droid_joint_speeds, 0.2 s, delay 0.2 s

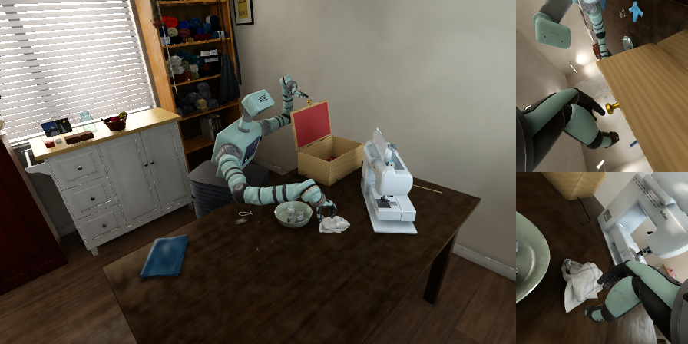R joints 73 70 -30 66 124 -89 -20, 677 -375 78, 4 -3 -100, 61 79 0, 42, tips 13 12 104, 18 67 105, 3 67 105. L joints 38 81 63 120 147 -100 -28, 404 335 413, 93 -8 -37, 4 99 -11, 22, tips 13 -15 104, 13 -63 105, 5 -37 62. Torso joints 77. Base. Camera 852 -1369 845, -38 80 -47, 92 39 -8

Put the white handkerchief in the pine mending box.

[-0.02, 0.00, 0.01, 0.02, -0.03, 0.03, -0.01, 0.47, 0.000, 0.000, 0.000, 0.000, 0.000, 0.000, 0.000, 0.000, 0.000, 0.00, 0.00, -0.01, 0.00, -0.01, 0.01, 0.00, 0.73, 0.000, 0.000, 0.000, 0.000, 0.000, 0.000, 0.000, 0.000, 0.000, 0.000, 0.000, 0.000, 0.00]
